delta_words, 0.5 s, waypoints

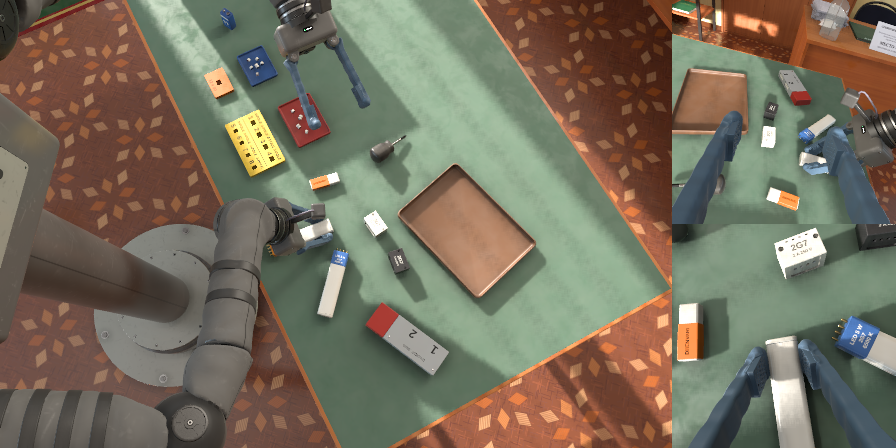R -41 1034 262, 47 86 19, 37 0 -93, 30. L -1 823 423, 40 40 -83, -88 -9 -47, 82. Camera 1055, -1 97 25, 100 1 0

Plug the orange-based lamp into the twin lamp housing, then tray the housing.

R right 12 up 53 near 4 close 10 L near 1
